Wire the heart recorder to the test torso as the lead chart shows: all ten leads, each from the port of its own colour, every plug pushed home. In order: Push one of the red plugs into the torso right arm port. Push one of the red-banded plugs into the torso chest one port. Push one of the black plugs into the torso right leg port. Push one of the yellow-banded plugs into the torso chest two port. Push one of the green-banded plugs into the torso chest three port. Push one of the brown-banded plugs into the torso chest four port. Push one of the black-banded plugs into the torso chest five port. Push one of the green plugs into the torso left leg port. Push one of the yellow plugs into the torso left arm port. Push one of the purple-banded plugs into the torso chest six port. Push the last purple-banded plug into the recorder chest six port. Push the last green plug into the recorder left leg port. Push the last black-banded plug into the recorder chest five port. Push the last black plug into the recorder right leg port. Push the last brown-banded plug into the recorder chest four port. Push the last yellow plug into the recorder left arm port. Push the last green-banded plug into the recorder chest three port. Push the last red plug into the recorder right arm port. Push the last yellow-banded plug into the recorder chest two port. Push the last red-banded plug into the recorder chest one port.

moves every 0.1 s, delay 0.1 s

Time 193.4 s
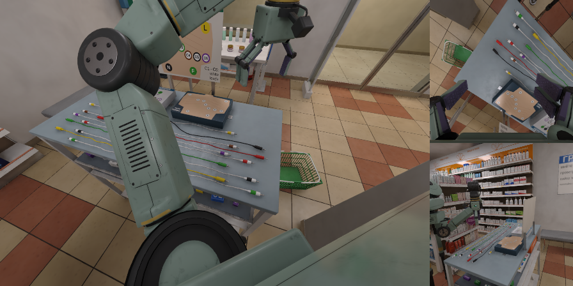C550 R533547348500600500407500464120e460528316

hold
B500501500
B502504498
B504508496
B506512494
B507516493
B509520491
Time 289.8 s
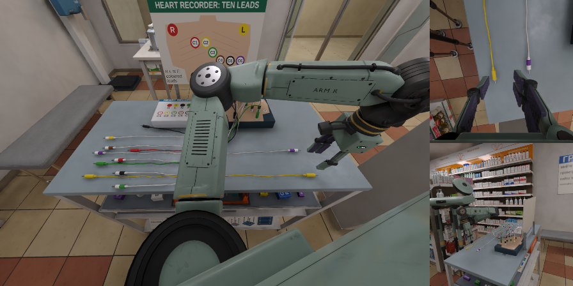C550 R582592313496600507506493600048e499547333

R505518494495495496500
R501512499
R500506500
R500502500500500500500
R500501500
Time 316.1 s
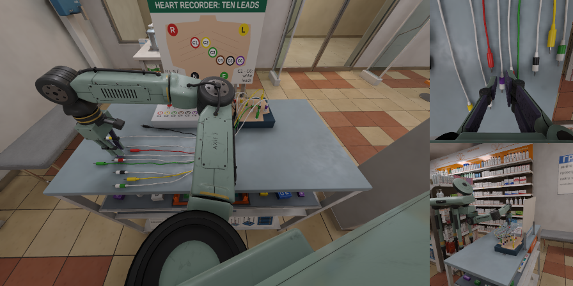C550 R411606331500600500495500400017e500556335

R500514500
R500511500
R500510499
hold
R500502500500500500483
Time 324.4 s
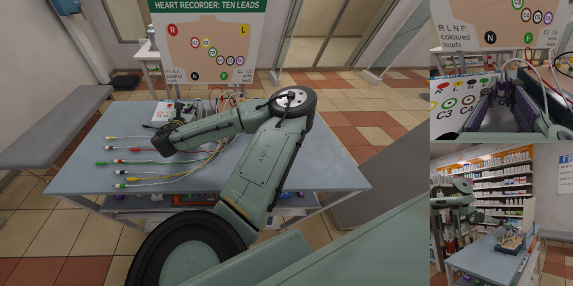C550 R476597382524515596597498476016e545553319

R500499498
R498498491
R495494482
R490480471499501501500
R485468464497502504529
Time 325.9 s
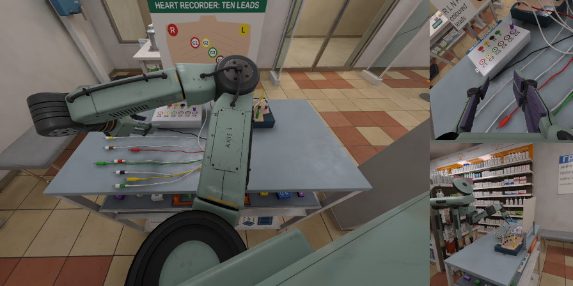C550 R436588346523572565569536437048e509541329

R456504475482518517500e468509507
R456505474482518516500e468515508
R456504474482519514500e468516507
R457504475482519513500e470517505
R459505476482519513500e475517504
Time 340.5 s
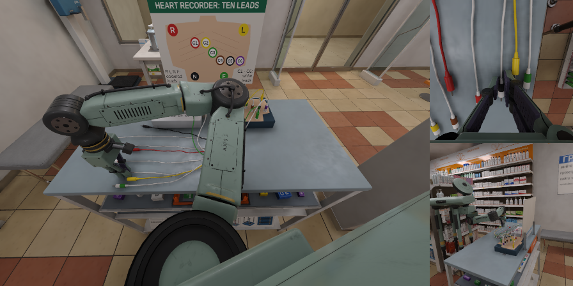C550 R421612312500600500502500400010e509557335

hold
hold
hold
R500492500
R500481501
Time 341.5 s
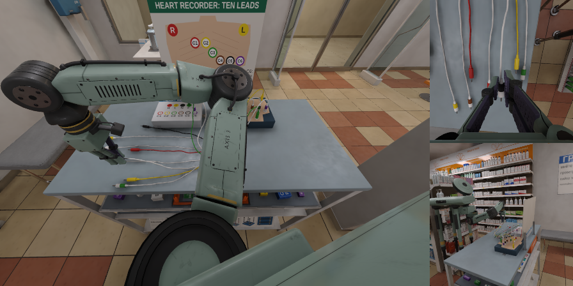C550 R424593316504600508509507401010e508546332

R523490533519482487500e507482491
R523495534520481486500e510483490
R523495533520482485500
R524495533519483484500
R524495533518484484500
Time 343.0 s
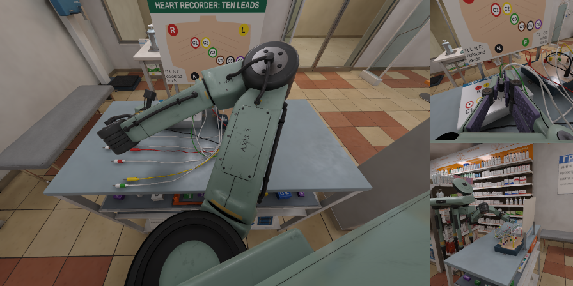C550 R461580369528521594594511469010e527535320

R513521527508496489500e512525506
R508525520503498495500
R504520512501499499500
R502512507
R501506503
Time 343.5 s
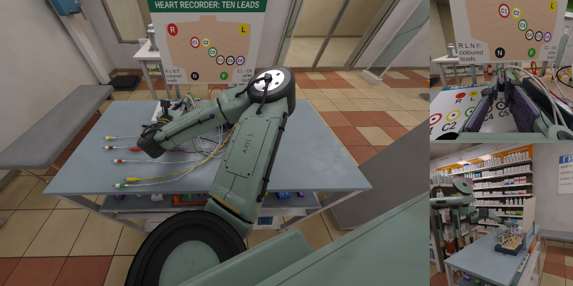C550 R467589381525503597597498475010e532545323

hold
R500501500
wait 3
R500501500
R500503500
R500504500
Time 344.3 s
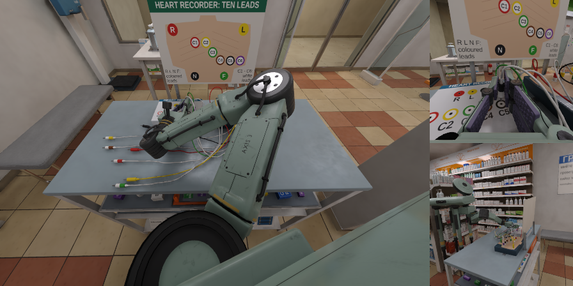C550 R468591382524504597597498476010e533546324

R500505500
R500505500
R500505500
R500504500
hold
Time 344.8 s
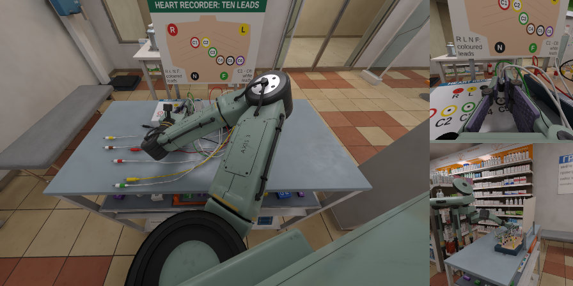C550 R468594382525504597597498476010e532548325

hold
hold
R499502500498500500500
R499503499495500501500
R499504499492500502500
R499505499491500503500
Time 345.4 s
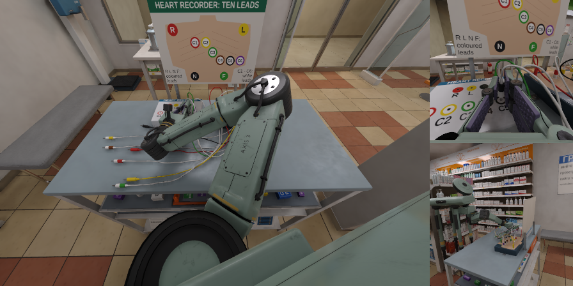C550 R468594382525506597597498475010e532548325

R499506499492500502500
R499508498
R499510498
R499512498
R499512499
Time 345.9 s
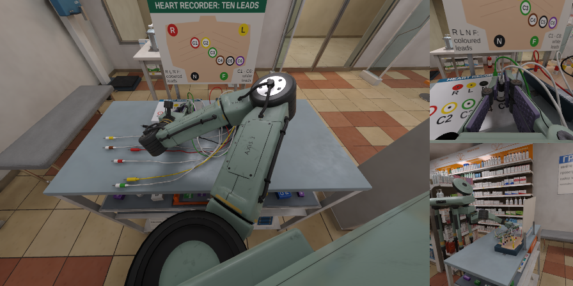C550 R468595383525513596597498475010e534549324

hold
hold
R499504500
R500501500497499501510
R500500500498499501508
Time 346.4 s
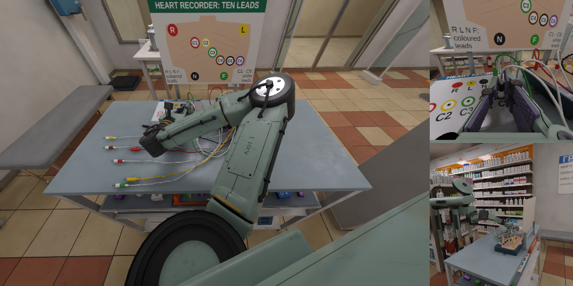C550 R468596382525514596597498475010e534549324

hold
hold
R500500498
R498498490
R494493481500501500529
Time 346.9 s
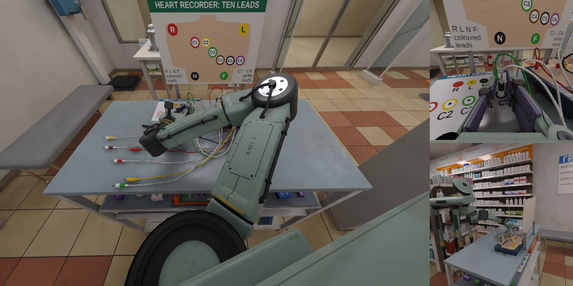C550 R468596381524516596597498476018e535549323

R490478472499502502500
R485466467497503506500e493488500
R482475477492506513500
R478490491488509521500e485514512
R477501500486511524500e483511512
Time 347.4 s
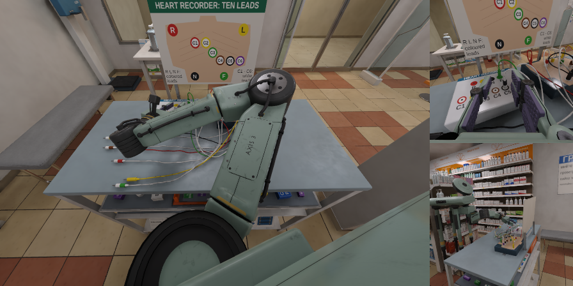C550 R461585369527528592595510469044e532547325

R476503502485512525500e482495506
R477504501486512524500e484483500
R477504501486513524500e486489501
R476505502485514523500e487497504
R476505502484515522500e487501505
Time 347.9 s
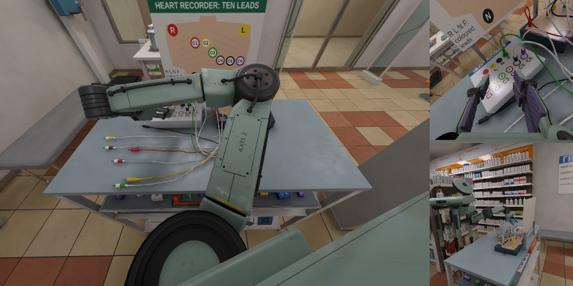C550 R448587369526563573573537442047e523546328

R476504502484517521500e484508508
R477505501485517519500e483507507
R477505501484518517500e482501505
R476504501484520516500e480505506
R476503501484521514500e478510508
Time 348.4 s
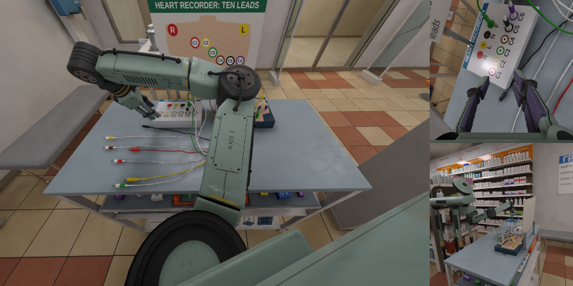C550 R435590370518589541534533412047e514547331

R477505502483521513500e480502504
R478504502483520513500e483501503
R479504501485519512500
R483512501488516510500
R489519501491511507500
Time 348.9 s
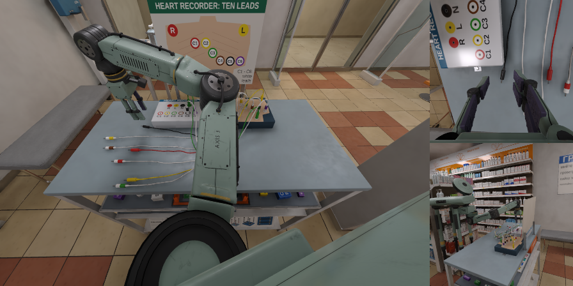C550 R422593370505600507492507401047e502551334

R494518500495506504500
R497513500499502502500
R499507500
hold
hold
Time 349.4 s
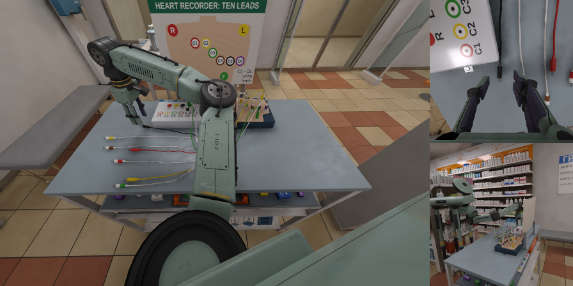C550 R420600370500600500484500401047e501558336

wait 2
R503500500500501500469
R506500500500502500500
R509501500500503500500
R510501500500503500500e510497498
R508500500499502500500
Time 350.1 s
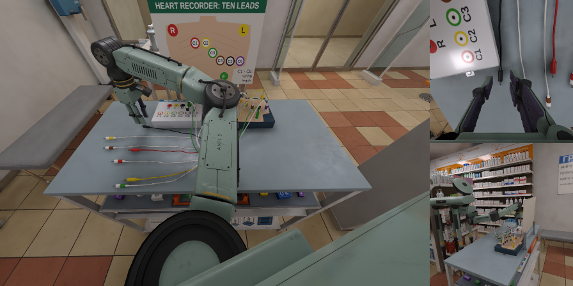C550 R423600370500600500481500402030e504558336

R505500501500502500500
R503507500500501500500
R501515500
R500519500
R500519500
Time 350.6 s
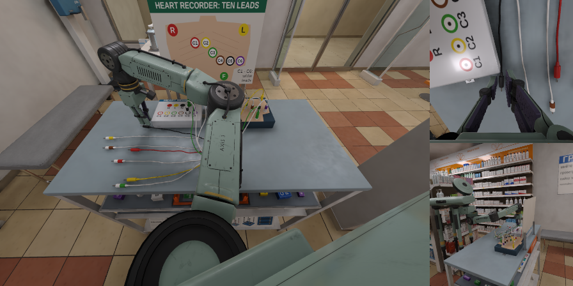C550 R425604370500600500479500402016e507559335

R500517500
R500513500
R500511500
R500508500500500500483
R500504500
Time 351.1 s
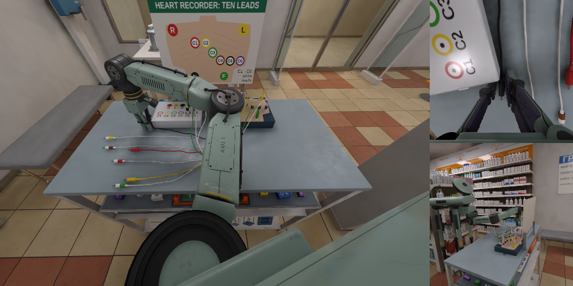C550 R425612370500600500479500402016e508564336

hold
hold
hold
hold
hold
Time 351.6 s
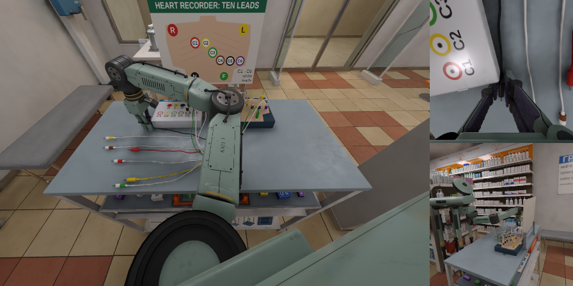C550 R425612370500600500479500402011e508564336

hold
R500491500e499492499
R500478500e497484498
R502459501502498499500e496476496
R504448503505495496500e493471494
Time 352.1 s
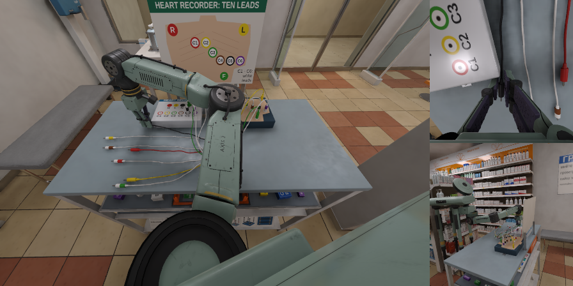C550 R425605370500600500479500402010e507561336

R509457505510489492500e495470493
R514471508515482488500
R517485510517479487500
R517492510517479486500
R516495510517480486500
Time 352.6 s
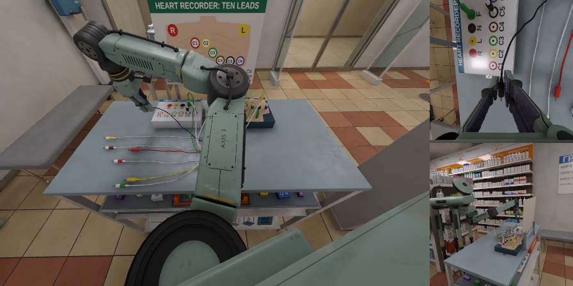C550 R432588374514596526510525404010e507547332

R515495510518480486500e515483490
R517495510517481484500e515482489
R517495510516482483500e513487491
R516495510515483482500e512499496
R517495510516484480500e511501497
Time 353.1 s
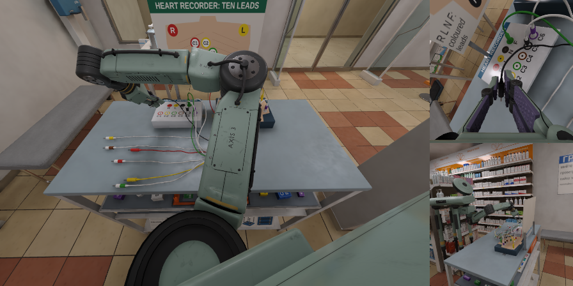C550 R441585380523575561552544427010e515539327

R517494510516485478500e509504499
R516493509515487477500e508500498
R516495509514489476500e507502499
R516495509515489475500e506500498
R516495509515490475500e507502498
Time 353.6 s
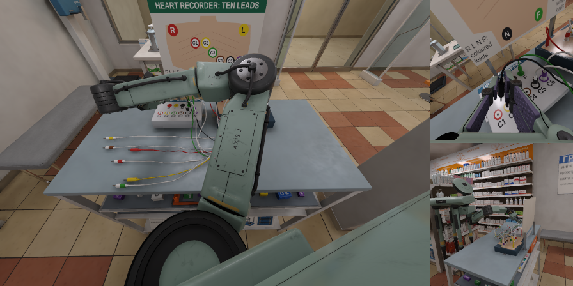C550 R450582385529543586585530456010e520540326

R516495510515491476500e510505499
R516501512514492477500e512512501
R515509515512492480500e512518502
R511519518508495487500e509518504
R507525517504498494500
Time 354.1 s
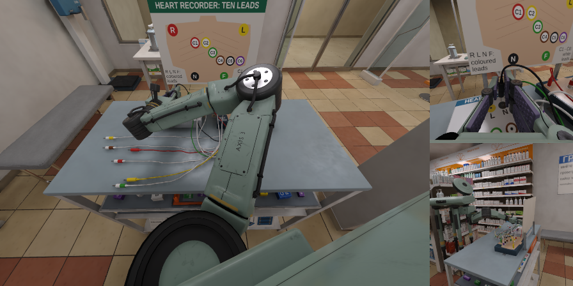C550 R458584392525507597597500475010e526545326

R503521512
R502513507
R502506504
hold
hold
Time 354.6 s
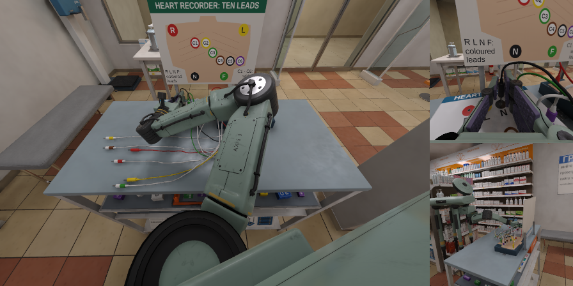C550 R459592397524504597597498476010e526551328

R500500500
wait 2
R500501500
R499503499501499500500
R499504499
R500504499
R500505500
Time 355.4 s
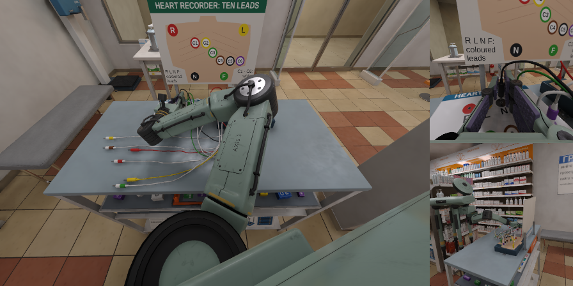C550 R459593397523504597597498477010e526551328

R500505500
R500504500
hold
hold
hold
R500502501498500500500
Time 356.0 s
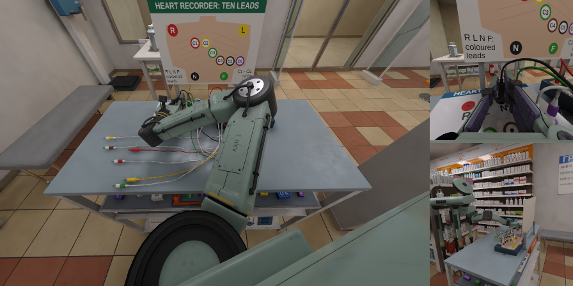C550 R459594397524503597597498476010e526552329

R500503500495500501500
R500504500492500502500
R499506499491500502500
R499508498493500502500
R499508498496500501500
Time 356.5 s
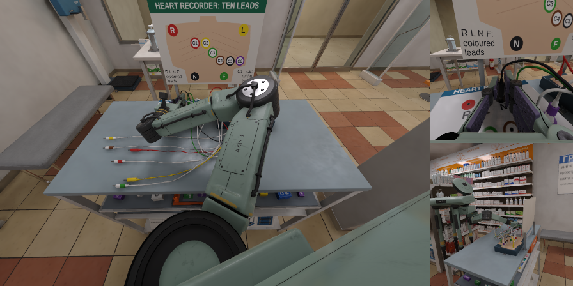C550 R459595397524513596597498476011e527552328

R499510499
R499512499
R499512499
hold
hold
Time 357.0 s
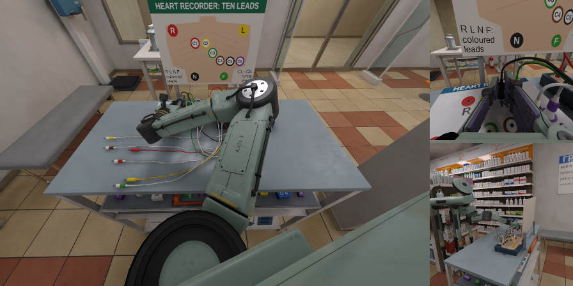C550 R459597397524513596597498476010e527553329

R500504500
R500501500497500501510
R500500500498500500508
hold
hold
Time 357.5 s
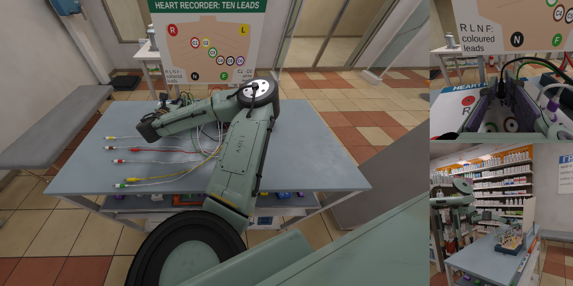C550 R459597397524515596597498476018e528552328

R500499498
R498498491
R495494482499500501500
R491480472
R487469466498502503529
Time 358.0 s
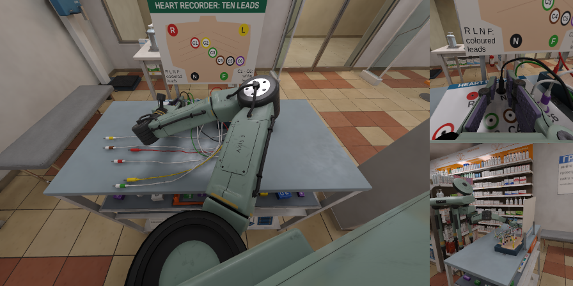C550 R458594391524516596597498476019e528552328

R478474465492505511500e485495504
R469488469487508518500e475507511
R465498473484510521500e468502511
R466504477484511522500e468490506
R465504477484511523500e469484502
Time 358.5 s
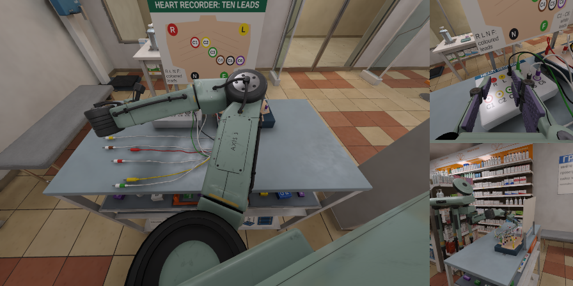C550 R444586374527542587591518463045e519549330

R465505477484511522500e473488501
R466505477483512521500e474496503
R464505477482514520500e474497503
R465505477483515518500e475498502
R466504477483515517500e475506504
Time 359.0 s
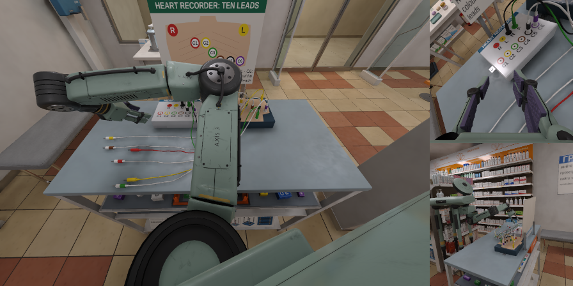C550 R425588362522575562568534435048e503544332

R466504477482516516500e476505503
R465505477482517515500e476500500
R466504477482518514500e476506501
R466504477482519513500e477516504
R468505479483518512500e480517504
